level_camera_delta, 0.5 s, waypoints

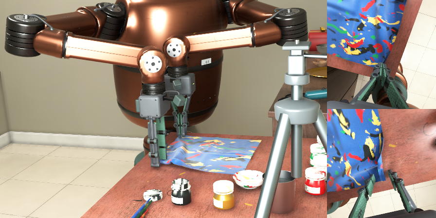R -45 486 1323, 0 100 0, -32 0 -95, 47. L 27 485 1543, 1 100 0, -95 1 32, 2. Camera 511, -2 26 97, 100 7 0

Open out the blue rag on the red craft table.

R489501481500500500505 L500500500500500500498
